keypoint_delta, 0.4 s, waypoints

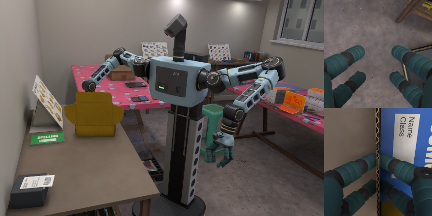R -409 673 1592, 10 99 2, 12 0 -99, 0, tips 19 -6 130, 19 6 130, -19 6 131, -19 -6 130. L 270 578 969, -24 95 -22, -67 0 74, 30, tips 19 23 131, 19 -23 131, -19 -23 131, -19 23 131. Base. Camera 729, 2 34 94, 100 -6 0

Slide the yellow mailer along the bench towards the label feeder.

R580499393508500487489500489t500524485i500467475m500464472r500533475 L500500500497500503504500496t500501500m500500500 B500500500
